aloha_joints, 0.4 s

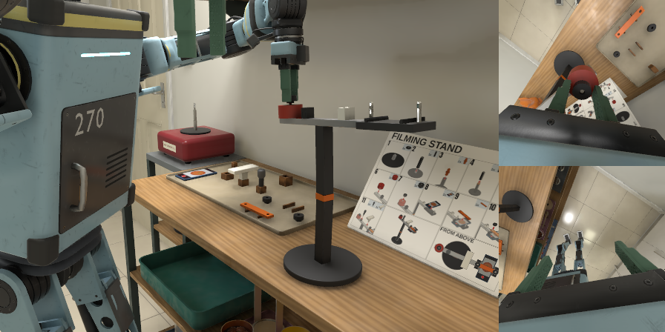R joints 122 44 -74 104 -64 115 -111, 373 -216 495, 0 0 -100, 0 -100 0, 110. L joints 114 55 -86 109 103 -96 -136, 423 258 379, 7 -9 -99, 21 98 -7, 39. Torso joints 511. Base. Camera 556 -756 498, -21 94 -27, 97 22 0
[1.994, 0.961, -1.495, 1.907, 1.805, -1.677, -2.368, 0.35, 2.125, 0.760, -1.294, 1.817, -1.125, 2.008, -1.945, 1.00, 0.511, 0.000, 0.000, 0.000]

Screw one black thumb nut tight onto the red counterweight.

[2.071, 0.966, -1.579, 1.911, 1.834, -1.636, -1.492, 0.35, 2.133, 0.760, -1.290, 1.818, -1.121, 2.011, -1.942, 1.00, 0.509, 0.000, 0.000, 0.000]
